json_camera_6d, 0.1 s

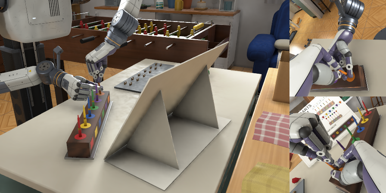R -168 -29 1016, 94 18 27, 18 39 -90, 0, tips 16 35 125, 17 51 125, 7 45 65, -10 42 58, -22 41 53. L -170 -63 1003, 1 92 39, 95 -13 28, 0, tips 11 -45 123, 16 -53 126, 7 -45 63, -10 -43 56, -22 -42 51. Base. Camera 448, 0 -92 -40
{"right": {"position": [-0.168, -0.029, 1.016], "rotation": [0.270, -0.902, -0.337, 0.185, 0.392, -0.901], "gripper": 0.000, "thumb": [0.016, 0.035, 0.125], "index": [0.017, 0.051, 0.125], "middle": [0.007, 0.045, 0.065], "ring": [-0.010, 0.042, 0.058], "little": [-0.022, 0.041, 0.053]}, "left": {"position": [-0.170, -0.063, 1.003], "rotation": [-0.310, -0.365, 0.878, 0.951, -0.131, 0.281], "gripper": 0.000, "thumb": [0.011, -0.045, 0.123], "index": [0.016, -0.053, 0.126], "middle": [0.007, -0.045, 0.063], "ring": [-0.010, -0.043, 0.056], "little": [-0.022, -0.042, 0.051]}, "base": [0.000, 0.000, 0.000]}

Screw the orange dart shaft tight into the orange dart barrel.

{"right": {"position": [-0.166, -0.028, 1.015], "rotation": [0.265, -0.903, -0.338, 0.187, 0.392, -0.901], "gripper": 0.001, "thumb": [0.016, 0.045, 0.122], "index": [0.018, 0.047, 0.124], "middle": [0.007, 0.045, 0.065], "ring": [-0.010, 0.042, 0.058], "little": [-0.021, 0.041, 0.053]}, "left": {"position": [-0.170, -0.063, 1.004], "rotation": [0.173, -0.390, 0.904, 0.985, 0.065, -0.160], "gripper": 0.000, "thumb": [0.016, -0.051, 0.121], "index": [0.018, -0.041, 0.122], "middle": [0.007, -0.045, 0.063], "ring": [-0.011, -0.043, 0.056], "little": [-0.021, -0.042, 0.051]}, "base": [0.000, 0.000, 0.000]}
